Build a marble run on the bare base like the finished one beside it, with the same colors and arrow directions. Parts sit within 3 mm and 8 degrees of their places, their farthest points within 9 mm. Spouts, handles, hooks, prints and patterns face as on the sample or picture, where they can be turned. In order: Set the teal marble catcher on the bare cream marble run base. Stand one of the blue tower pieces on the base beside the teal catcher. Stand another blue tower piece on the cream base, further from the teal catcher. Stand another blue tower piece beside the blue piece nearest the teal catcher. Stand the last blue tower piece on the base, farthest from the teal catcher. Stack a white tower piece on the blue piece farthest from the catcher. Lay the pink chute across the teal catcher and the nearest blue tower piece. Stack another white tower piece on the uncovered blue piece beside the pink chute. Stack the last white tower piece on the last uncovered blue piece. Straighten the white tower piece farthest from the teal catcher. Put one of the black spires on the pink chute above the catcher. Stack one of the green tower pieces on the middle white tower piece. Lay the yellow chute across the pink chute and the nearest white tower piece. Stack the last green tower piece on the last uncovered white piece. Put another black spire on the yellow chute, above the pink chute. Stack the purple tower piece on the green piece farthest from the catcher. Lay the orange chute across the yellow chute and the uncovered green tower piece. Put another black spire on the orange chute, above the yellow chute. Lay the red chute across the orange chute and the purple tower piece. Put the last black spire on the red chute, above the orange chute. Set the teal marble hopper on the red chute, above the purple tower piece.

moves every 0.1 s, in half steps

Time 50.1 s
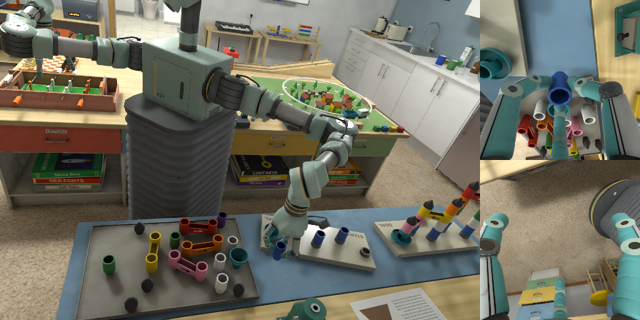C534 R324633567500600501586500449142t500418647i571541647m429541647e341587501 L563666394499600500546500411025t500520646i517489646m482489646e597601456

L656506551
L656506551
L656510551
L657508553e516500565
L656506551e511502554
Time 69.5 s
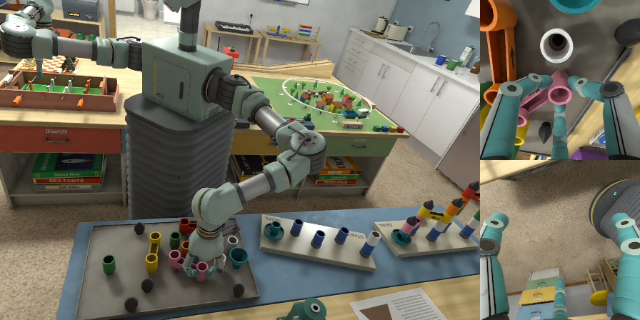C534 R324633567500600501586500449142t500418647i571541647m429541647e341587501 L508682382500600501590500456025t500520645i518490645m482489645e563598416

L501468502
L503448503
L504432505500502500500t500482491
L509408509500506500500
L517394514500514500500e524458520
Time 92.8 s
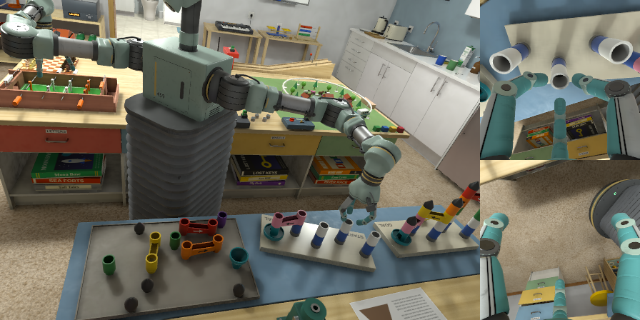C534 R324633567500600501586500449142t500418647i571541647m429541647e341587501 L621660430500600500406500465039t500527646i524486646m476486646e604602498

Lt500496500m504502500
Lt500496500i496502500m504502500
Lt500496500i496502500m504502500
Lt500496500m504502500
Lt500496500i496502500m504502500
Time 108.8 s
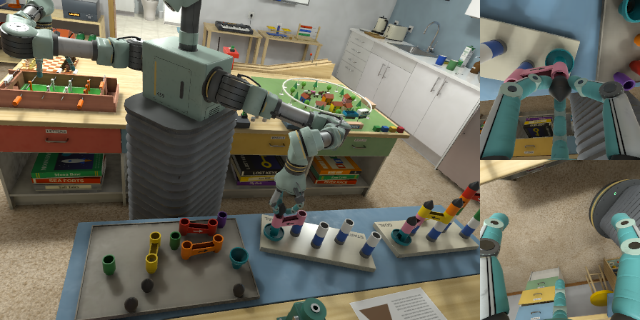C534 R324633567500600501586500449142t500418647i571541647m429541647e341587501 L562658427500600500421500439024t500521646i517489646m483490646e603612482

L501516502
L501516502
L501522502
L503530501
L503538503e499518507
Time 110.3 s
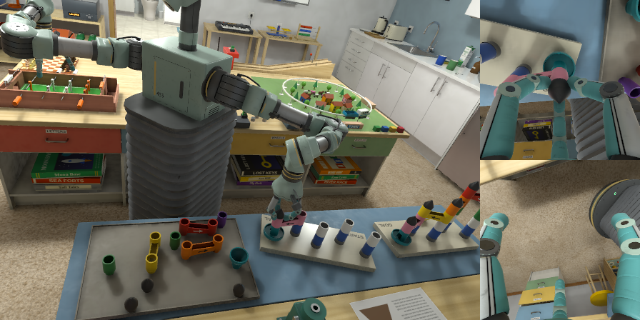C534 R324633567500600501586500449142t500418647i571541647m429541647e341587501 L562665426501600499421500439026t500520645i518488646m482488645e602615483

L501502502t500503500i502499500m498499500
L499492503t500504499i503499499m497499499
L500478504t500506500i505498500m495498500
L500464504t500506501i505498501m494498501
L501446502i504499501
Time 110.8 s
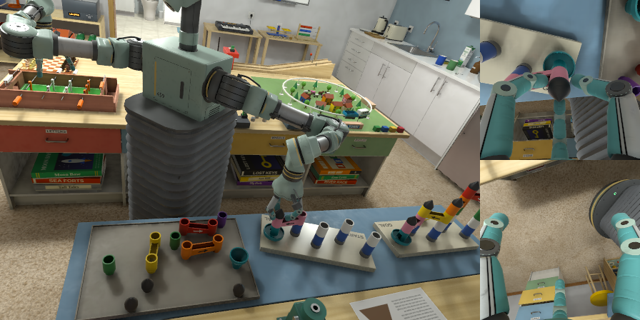C534 R324633567500600501586500449142t500418647i571541647m429541647e341587501 L562663427500600500421500439039t500528645i523485646m477486645e603614483

L498430501m497499501e503472483
L488408499t500501501e501466467
L471396493500498500500e499456448
L428418481500492500500t500501500e485454406
L386460470503484501500
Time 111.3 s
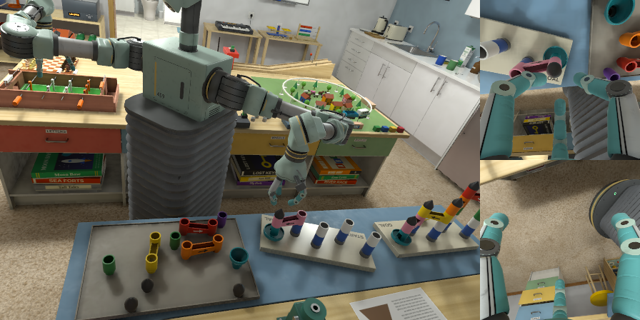C534 R324633567500600501586500449142t500418647i571541647m429541647e341587501 L558645425500600499421500438043t500530647i525485646m474485646e603606475

L357506463503476501500
L351536461503470501500
L355554464501468502500
L357560465501466502500
L357564465499466503500
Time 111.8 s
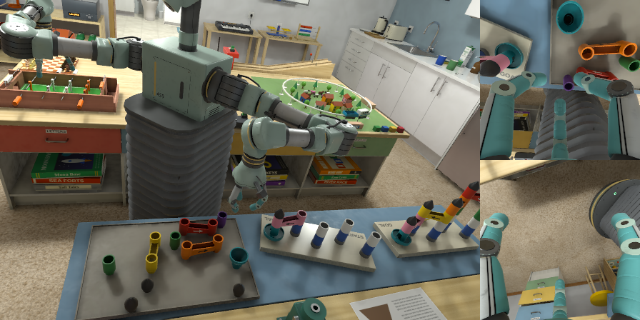C534 R324633567500600501586500449142t500418647i571541647m429541647e341587501 L527652417501600501435501424043t500530646i525485646m474485646e591598444

L356566465499466503500
L357568465499468503500
L360566466499470503500i501500500
L374560468500476504500
L391550472500482504500
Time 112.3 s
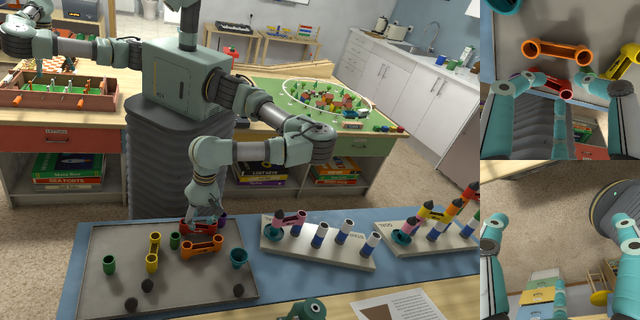C534 R324633567500600501586500449142t500418647i571541647m429541647e341587501 L498666409501600501454501411044t500530646i526485646m474485646e566592418

L419538479499488503500
L441526485499492503500e436506465
L466514493
hold
L497500499
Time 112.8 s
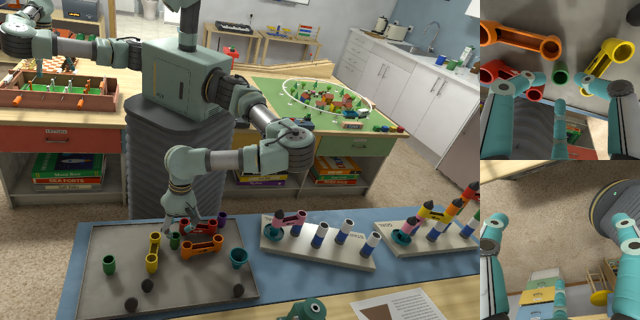C534 R324633567500600501586500449142t500418647i571541647m429541647e341587502 L485671406499600501460501409044t500530646i526485646m474485646e553594411

L503498501500500500500
hold
L503498501
L500502500
L500518500497500499500
L500538500
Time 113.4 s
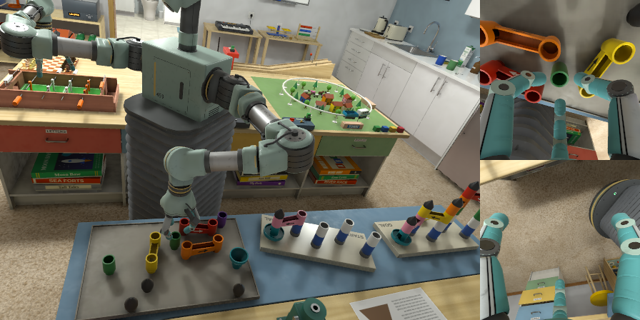C534 R324633567500600501586500449142t500418647i571541647m429541647e341587501 L485673405500600501460501409044t500530646i526485646m474485646e553594410

L503552501
L503556501499500498500t500496500i497502500m503502500
L503542501t500489500i490505500m510505500
L501526502t500489500i490505500m510505500
L501512502t500498499i496502499m504502499
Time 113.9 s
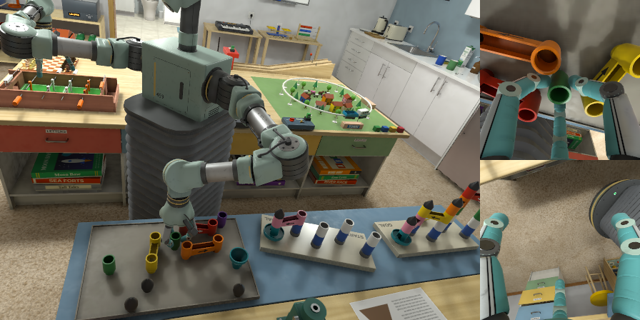C534 R324633567500600501586500449142t500418647i571541647m429541647e341587501 L485682405501600500459500409028t500521647i520488647m481489647e551599409

Lt500492496i489507494m511507494
Lt500484492i479512488m520512488
L503496501t500480490i475514485m524514485
L503476501
L505448502i477514486
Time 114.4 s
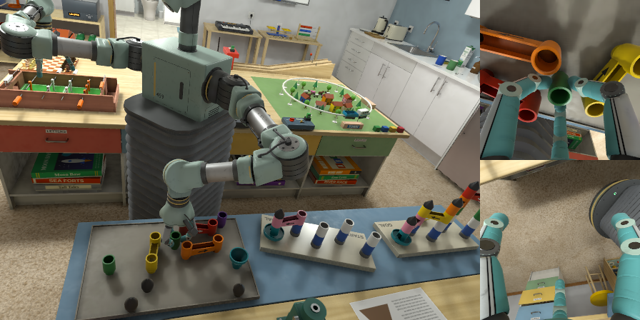C534 R324633567500600501586500449142t500418647i571541647m429541647e341587501 L485681405501600500459500409025t500520645i518489645m482490645e551599409

L519412504
L542392510
L582394516
L617412522
L643432526
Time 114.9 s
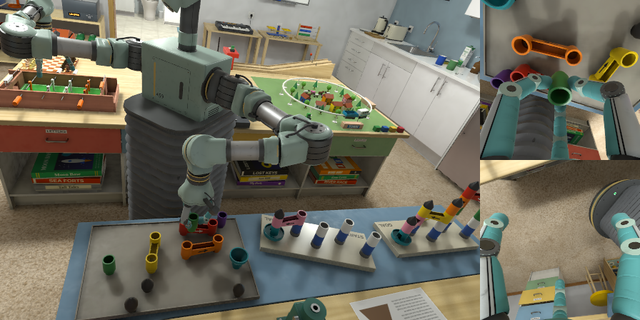C534 R324633567500600501586500449142t500418647i571541647m429541647e341587502 L499662408500600500460500409025t500520645i518490645m482490645e565591417

L654444528
L655448530
L655450530
L653450529
L654450528
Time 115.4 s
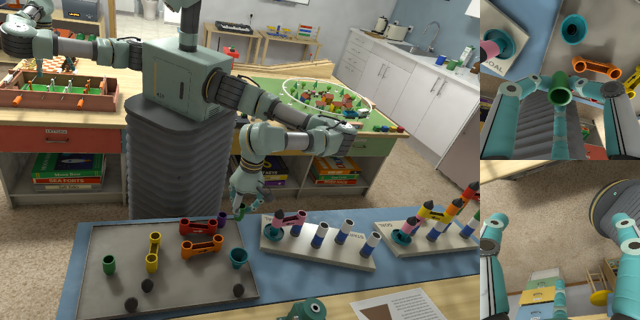C534 R324633567500600501586500449142t500418647i571541647m429541647e341587501 L532651414499600500459500409025t500520645i518490645m482490645e591599445

L654450528
L657452529e547532621
L660464530e542508626
L662478529
L664494530
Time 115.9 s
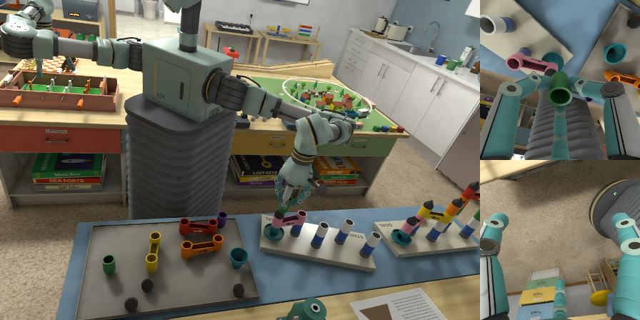C534 R324633567500600501586500449142t500418647i571541647m429541647e341587501 L565644420499600500459500409025t500520645i518490645m482490645e602605473

L662504529
L662514529e510490596
L660520530
L660524530
L655524530
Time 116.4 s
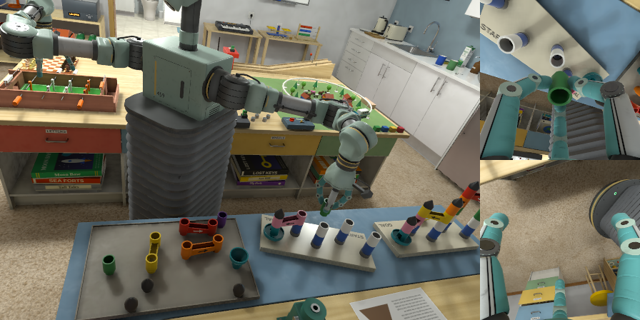C534 R324633567500600501586500449142t500418647i571541647m429541647e341587501 L599648426499600500459500409025t500520645i518490645m482490645e605602493

L639520528e500490530
L620516524e499498518
L591512519
L567506514
L537504510
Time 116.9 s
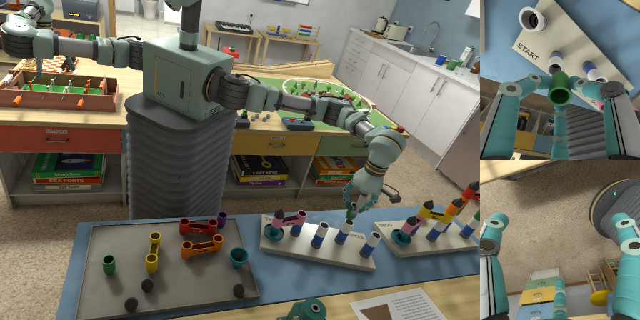C534 R324633567500600501586500449142t500418647i571541647m429541647e341587501 L621651430500600500459500409025t500520645i518490645m482490645e605601497

L518500505
hold
hold
hold
L499508503t500477488i473517481m529515481
L499520503t500476487i471518479m530516479
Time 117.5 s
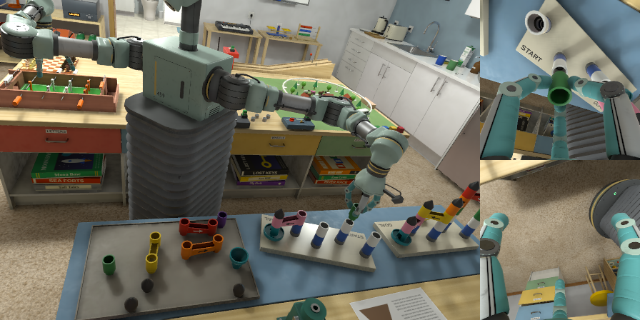C534 R324633567500600501586500449142t500418647i571541647m429541647e341587501 L622652430500600500459500409025t500520645i518490645m483490645e605600497

L500524504
L499520503
L500516504
L499516503
L501522502
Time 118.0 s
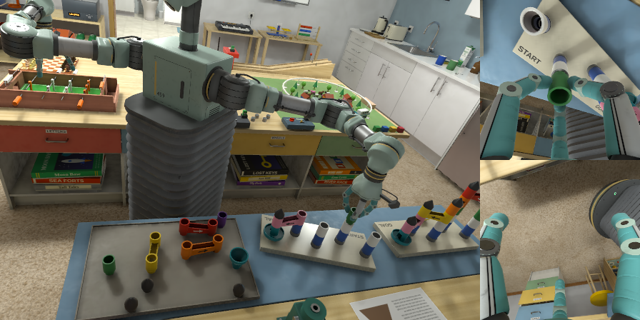C534 R324633567500600501586500449142t500418647i571541647m429541647e341587501 L622657430500600500459500409024t500520645i518490645m483490645e604603498

L501530502e498522501
L502540504e498530496
L503546503
L506544504
hold
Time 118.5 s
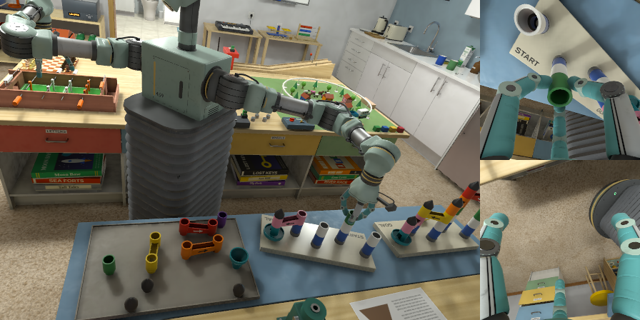C534 R323634568500600500586500449142t500418647i571541647m429541647e341587501 L622660430501600499459500409024t500520645i518490644m483489644e604606497

hold
hold
L503518503t500482491i476513487m522514487
L501508502t500494498i491505497m508505497
L501506502t500501500i500500501m500500501
L501506502t500502500i501499500m499499500
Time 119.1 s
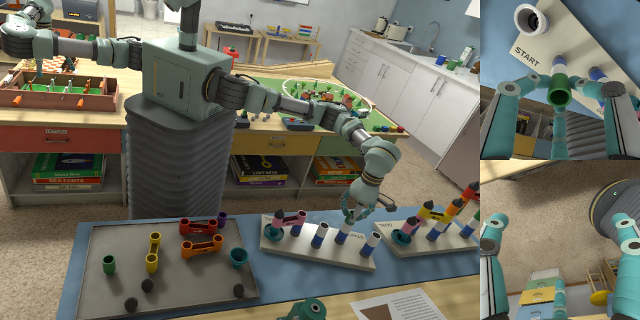C534 R324633567500600501586500449142t500418647i571541647m429541647e341587501 L622661430500600500459500409028t500522645i520489645m482489645e604606498

L501502502t500503500i502499500m498499500
L499494503t500503499i503498499m498499499
L499478503t500503500
L499462503i501499500m499499500
L499444503t500503501i502499501m497499501
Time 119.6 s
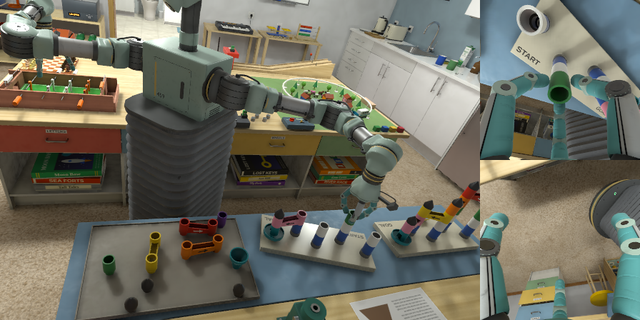C534 R324633567500600501586500449142t500418647i571541647m429541647e341587501 L622658430500600500459500409034t500526645i523488645m479487644e604605498

L496430502t500503502i502498502m496498502e502464499
L475418493500498500500t500503501i503498501m496498501e502462490
L445416485500496500500t500502501i502498501m497499501
L405438472500492500500t500502500m498499501
L372468463500488500500
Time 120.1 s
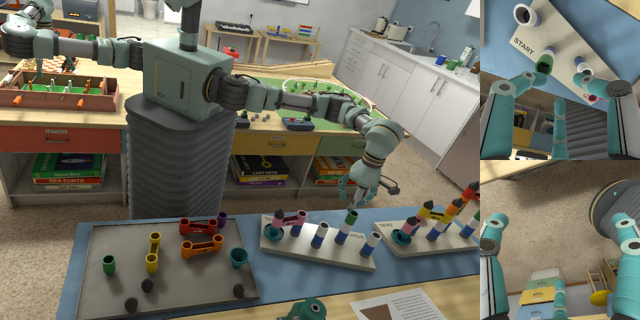C534 R324633567500600501586500449142t500418647i571541647m429541647e341587501 L612643427501600500462500407043t500530646i525485646m475485646e605597496

L352492456500484500500e499524448
L344502453501482502500i501500500m499500500e497532429
L342504454501480502500e494536417
L342506454501478502500
L344504453501476502500
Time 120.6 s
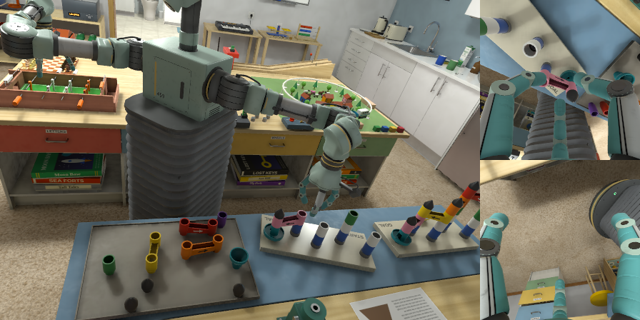C534 R324633567500600501586500449142t500418647i571541647m429541647e341587501 L579644417501600500475501403044t500530646i526485646m474485646e604602482

L344506453501474502500
L344512453499472503500
L345520455498472501500
L347530456498472501500
L349538455499472503500
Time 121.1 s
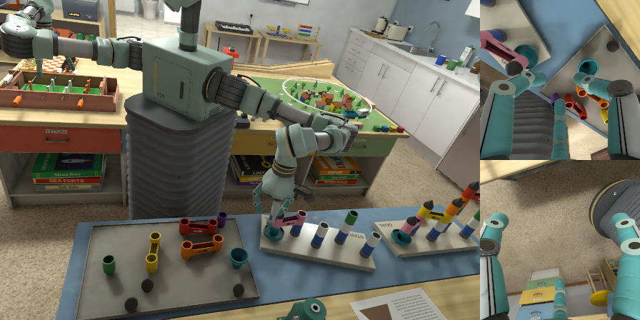C534 R324633567500600501586500449142t500418647i571541647m429541647e341587501 L546648406501600500494500400044t500530646i526485646m474485646e597602456

L351544455499472503500
L352546456499472503500
L352546456501474502500
L349546455501474502500e388462377
L349548455499476503500e376468384
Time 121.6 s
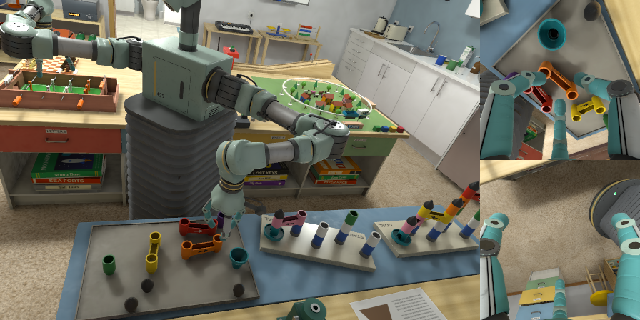C534 R324633567500600501586500449142t500418647i571541647m429541647e341587501 L517657397501600501512501401044t500530646i526485646m474485646e579593429

L349548455499478503500
L352546456499480503500
L356544457499482503500
L369540462499486503500
L387536467499490503500
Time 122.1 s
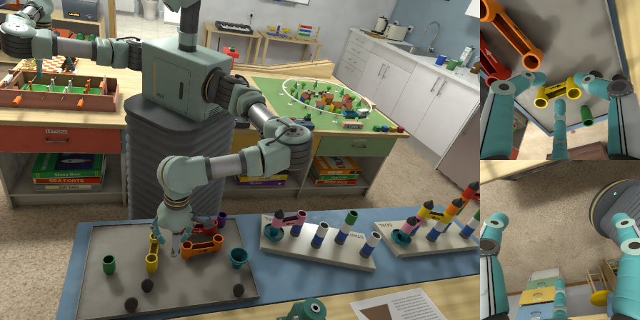C534 R324633567500600501586500449142t500418647i571541647m429541647e341587501 L483668387500600501527501404044t500530646i526485646m474485646e551592410

L414526474499492503500
L437518482
L465508491
hold
hold
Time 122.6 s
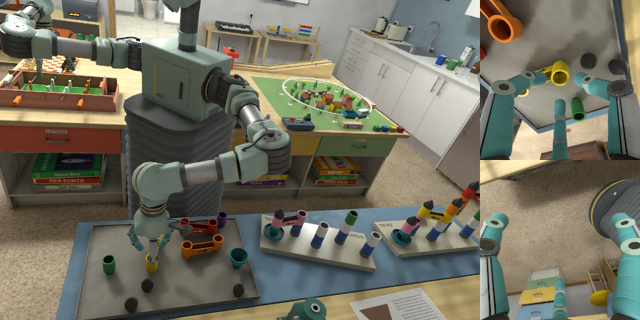C534 R324633567500600501586500449142t500418647i571541647m429541647e341587502 L473671384499600501529501404044t500530646i526485646m474485646e538594405

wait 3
L503498501
hold
hold
L504516498499500498500
L504534498
L504552498
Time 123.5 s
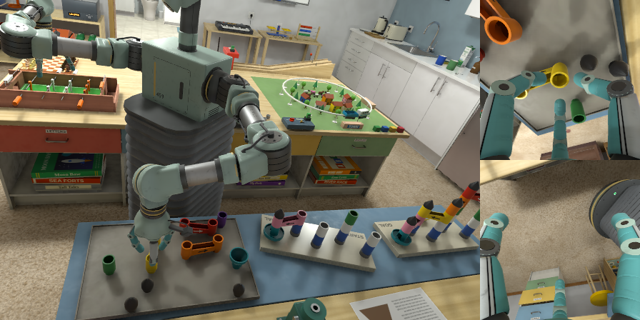C534 R324633567500600501586500449142t500418647i571541647m429541647e341587502 L473674383500600500529500404044t500530646i526485646m474485646e538596405

L503552501499500498500t500497500i497502500m503502500
L503540501t500489500i490505500m510506500
L503524501t500489500i490505500m510506500
L503510501t500497499i496502498m504502498
Lt500492496i488507494m512507494
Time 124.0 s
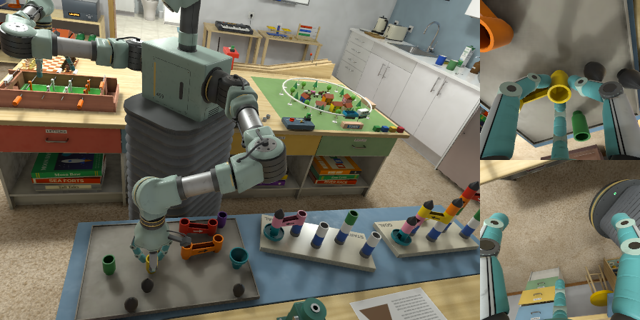C534 R324633567500600501586500449142t500418647i571541647m429541647e341587502 L473682383501600500529500404028t500522647i520489647m480489647e536600404

L503502501t500485492i479512488m521512488
L503496503t500480490i475514485m525514485
L511480506500502500500t500481491
L525456511500506500500
L541422519500512500500
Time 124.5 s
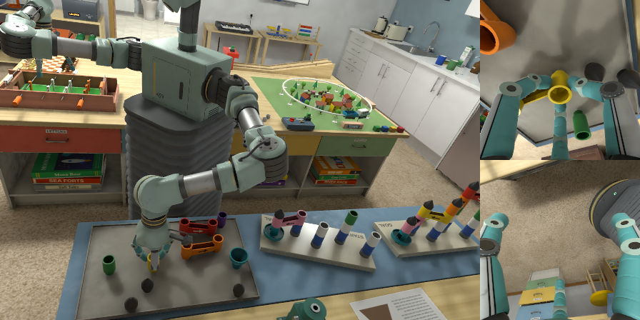C534 R324633567500600501586500449142t500418647i571541647m429541647e341587502 L475680384501600500528500404025t500520645i518490645m482490645e538599405

L558400527500518500500
L582394538500532500500
L604402548500544500500
L623418555502560499500
L632432560502572499500
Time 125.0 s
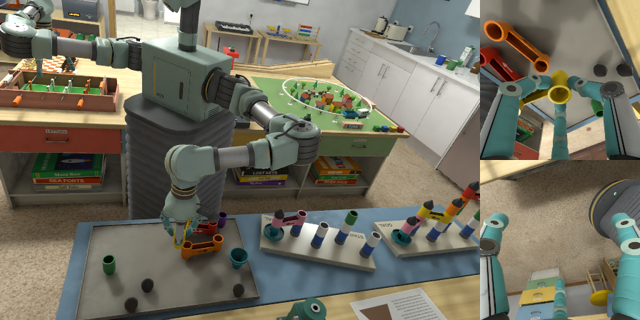C534 R324633567500600501586500449142t500418647i571541647m429541647e341587502 L492660391500600499504499400025t500520645i518490645m482490645e558589413

L637442562502584499500
L638444564502590499500
L634446561502594499500
L627448560501594497500
L621452556499590498500
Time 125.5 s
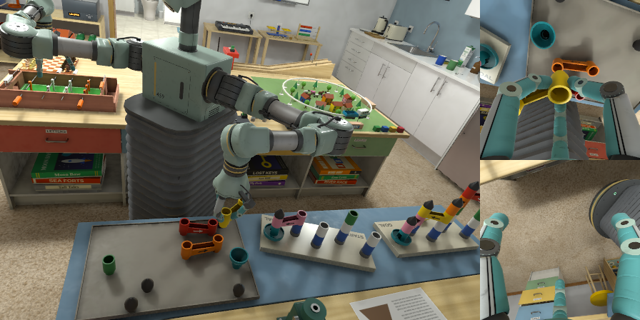C534 R324633567500600501586500449142t500418647i571541647m429541647e341587501 L520648404500600500443500418025t500520645i518490645m482490645e584593435

L616454554499588498500
L618466553502588499500
L624476557502592499500e556538611
L634488561501594497500e555522629
L642492564500594496500
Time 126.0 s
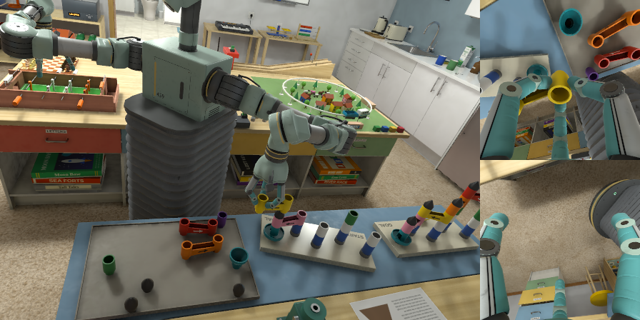C534 R324633567500600501586500449142t500418647i571541647m429541647e341587501 L546642416499600500404499471025t500520645i518490645m482490645e598604459

L645500565498588496500
L643506566499580498500
L629520559501566497500e520488633
L610534550501550497500
L582540538501534497500
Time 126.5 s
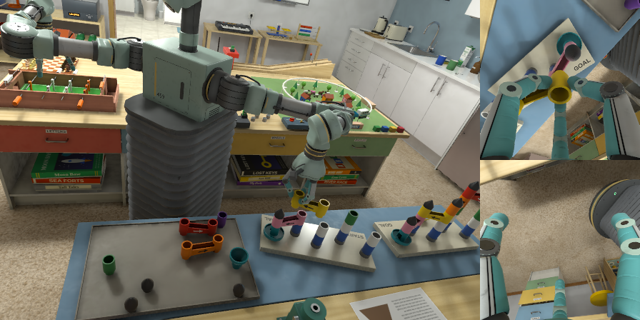C534 R324633567500600500586500449142t500418647i571541647m429541647e341587501 L574645429500600500403500525025t500520645i518490645m482490645e605603490

L560536528500522500500
L537524519500514500500
L520512511
hold
hold
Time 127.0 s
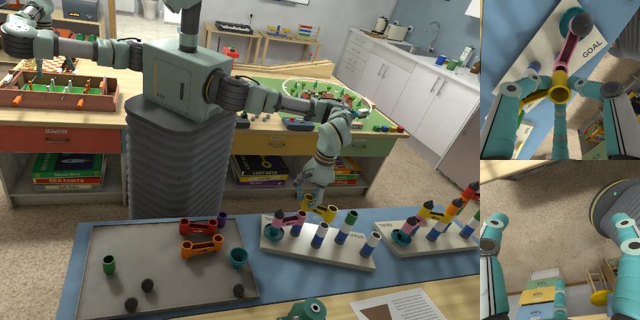C534 R324633567500600501586500449142t500418647i571541647m429541647e341587501 L583650432499600500406499535025t500520645i518490645m482490645e604603498

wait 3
L498498501i477514486
hold
hold
L499496503
hold
hold
L501500502
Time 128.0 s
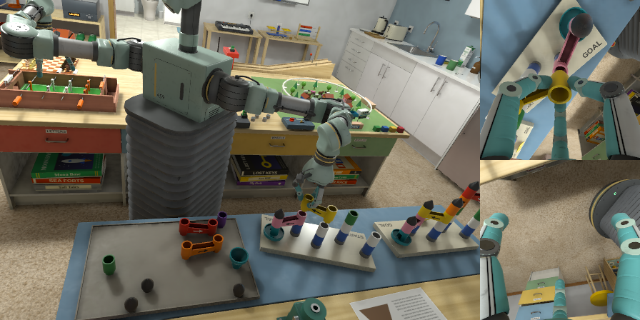C534 R324633567500600501586500449142t500418647i571541647m429541647e341587501 L582650432500600500406500535025t500520645i518490645m482490645e604603498

L502508504500502500500t500478488i472517481m529516481
L502518504501506502500t500477487i471518480m530516479
L502522505t500476487
L502522504i470517479
L501518502m530517479
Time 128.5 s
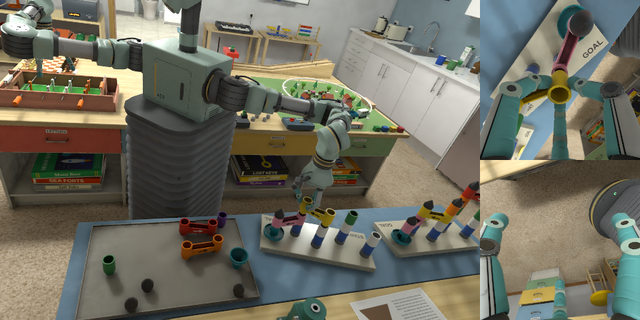C534 R324633567500600501586500449142t500418647i571541647m429541647e341587501 L583654433499600501407499537024t500520645i518490645m482490645e604604499

L501518502
L501524502
L502532504e498522505
L505542502e498526505
L505544502e497526503
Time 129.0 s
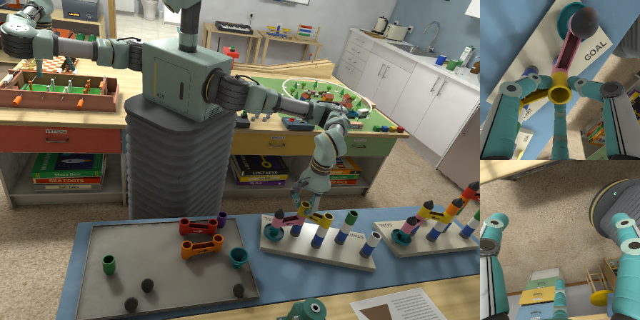C534 R324633567500600501586500449142t500418647i571541647m429541647e341587501 L582659433499600500407499537024t500520645i518490645m482490645e604607499

L505538502
L505536502
L505534502503498501500
hold
L505528502
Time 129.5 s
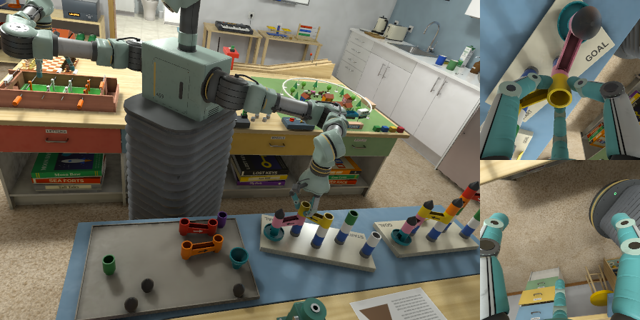C534 R323634567500600500586500449142t500418647i571541647m429541647e341587501 L583660433499600499407500537024t500520645i518491644m482490644e604608500

L505526502t500482492i476513487m523514487
L503518501t500494498i491505497m509505497
L501510502t500501500i500500501m500500501
L499506503t500502500i501499500m499499500
L499498503t500503500i502498500m498499500
L499492503t500503499i503498499m497499499
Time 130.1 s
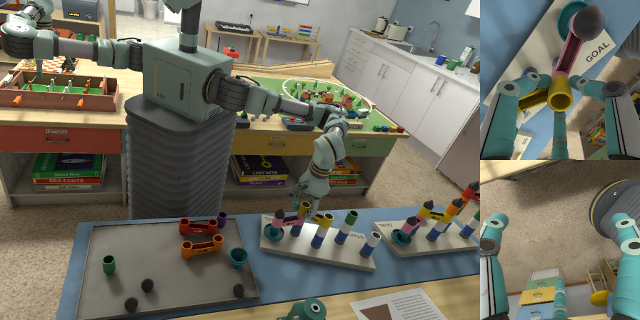C534 R324633567500600501586500449142t500418647i571541647m429541647e341587501 L583662433499600500407499537030t500523645i521490645m480488645e604608500

L499490503i502498500
L499478503t500502500m498499500
L499464503t500503501i502498501m497498501
L501444502t500504502i503497502m497498502e503478497
L496430500m497498501e502472486
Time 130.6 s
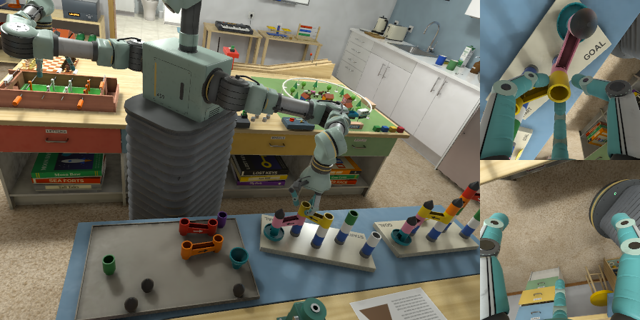C534 R324633567500600501586500449142t500418647i571541647m429541647e341587501 L582656433499600500407499537038t500527646i524487645m476486646e604605499

L472422491t500503501i502498501m498499501e503470468
L437426477e504470439
L397448460i501499500e499486400
L368476449e493504370
L351500441500498500500e478512346
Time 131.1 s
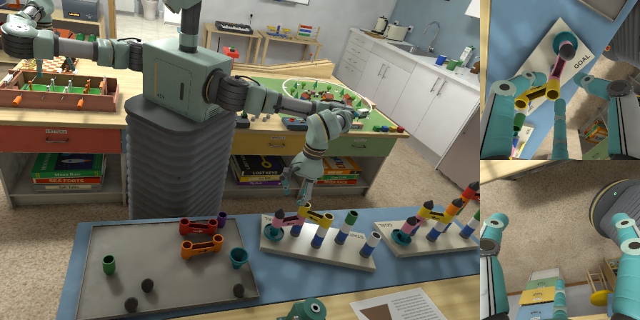C534 R324633567500600501586500449142t500418647i571541647m429541647e341587501 L568644427499600500407499537043t500530647i526485646m474485646e604601485

L347512441e465506336
L347520441e451494336
L349530445500498500500
L349532445
L349534445
